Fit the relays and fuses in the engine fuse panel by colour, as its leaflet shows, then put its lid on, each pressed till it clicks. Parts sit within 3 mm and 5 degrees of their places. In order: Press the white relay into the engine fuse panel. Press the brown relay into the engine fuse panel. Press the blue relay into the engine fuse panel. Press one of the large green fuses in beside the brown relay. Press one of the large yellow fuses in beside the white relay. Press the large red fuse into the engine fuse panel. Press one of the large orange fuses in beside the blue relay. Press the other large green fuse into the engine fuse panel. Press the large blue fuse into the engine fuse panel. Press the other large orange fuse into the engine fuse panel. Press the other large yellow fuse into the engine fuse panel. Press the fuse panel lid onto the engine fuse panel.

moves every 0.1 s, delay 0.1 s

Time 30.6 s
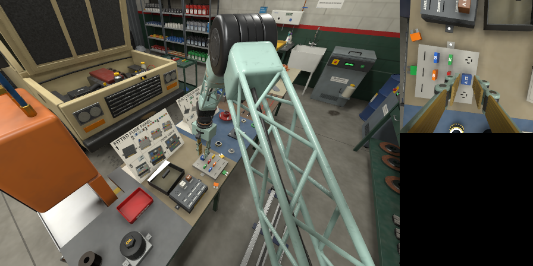C543 R504698421498600498419500559035e521524347

R501501500501500499500
hold
hold
R500505499
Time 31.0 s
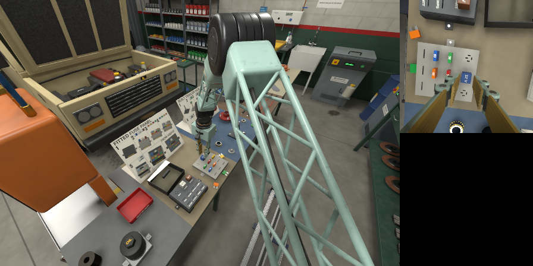C543 R504698421500600500419500559035e520523347

R501511499501500500500
R501516500
R501516500
R500512501
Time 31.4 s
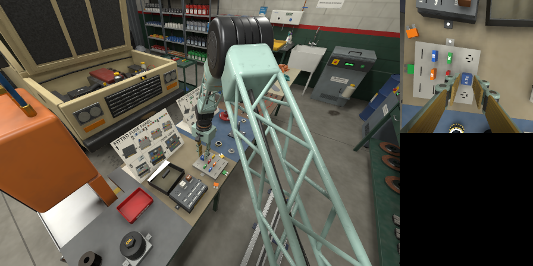C543 R504702421500600500419500559035e520526348

R500508500
R500504500
hold
hold
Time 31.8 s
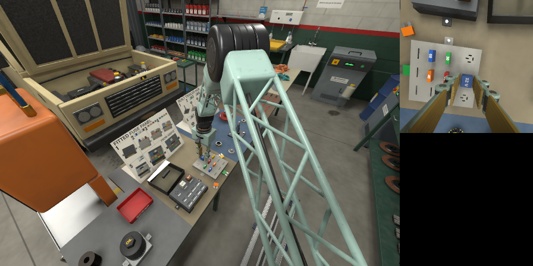C543 R504706421500600500419500559035e520529349

R500500500500501500465
R500500500
hold
hold
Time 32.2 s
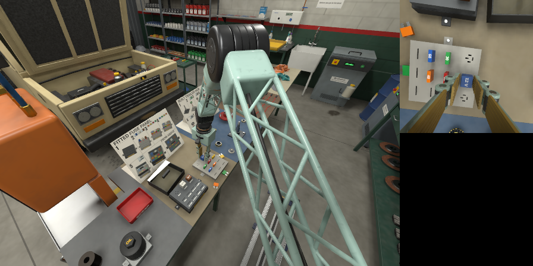C543 R504706421500600500420500559034e520529349

hold
hold
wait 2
R500494500
R500487499
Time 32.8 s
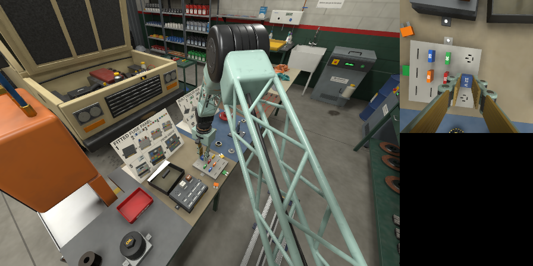C543 R505706421500600500420500559027e520529349

R498480496
R494478490
R485477475
R476478459
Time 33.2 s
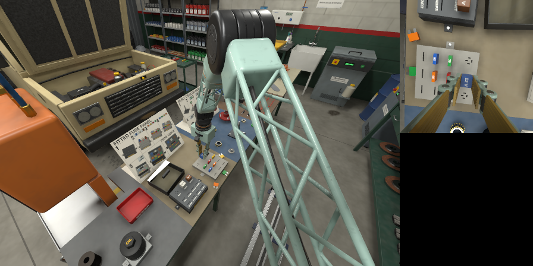C543 R503698417500600501420499559027e519522346

R469479449499499499500
R466480444
R466485441
R466489440
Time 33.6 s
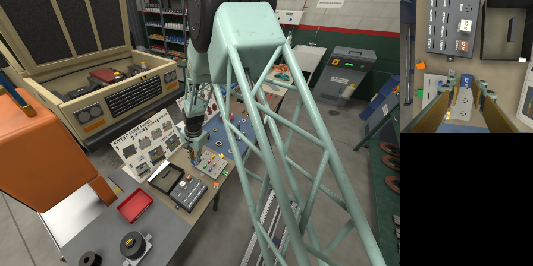C543 R490689395500600503419499559027e511507333

R465494441
R465498441
R467502445
R472507451
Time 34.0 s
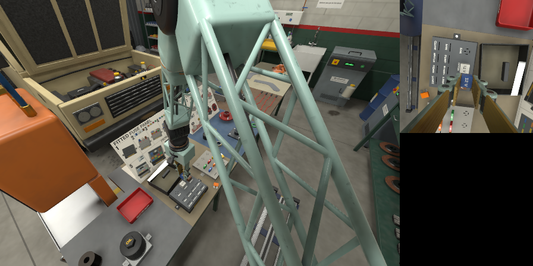C543 R475687370501600502419499559027e499498321

R481516467
R489524482
R496522494
R499515499
